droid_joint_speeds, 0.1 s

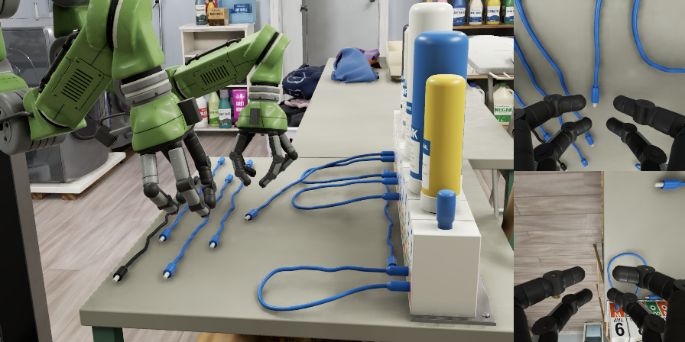R joints 33 -16 80 64 130 148 2, 478 -406 168, 30 0 -95, 0 100 0, 26, tips 18 -21 130, 18 21 130, -18 16 147, -18 -16 147. L joints -16 -6 67 51 72 -141 -115, 492 4 72, -6 -27 -96, 98 -21 0, 26, tips 18 21 131, 18 -21 130, -18 -16 147, -18 17 147. Torso joints 669. Base. Camera 709 -1188 463, -17 94 -29, 98 17 -4

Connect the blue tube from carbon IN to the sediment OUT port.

[0.00, 0.00, 0.00, 0.00, 0.00, 0.00, 0.00, 0.79, 0.000, 0.000, 0.000, 0.000, 0.000, 0.000, 0.000, 0.000, 0.000, 0.000, 0.000, 0.000, 0.06, -0.01, -0.11, 0.05, -0.02, 0.02, -0.18, 0.79, 0.000, 0.000, 0.000, 0.000, 0.000, 0.000, 0.000, 0.000, 0.000, 0.000, 0.000, 0.000, 0.000, 0.000, 0.000, 0.00]
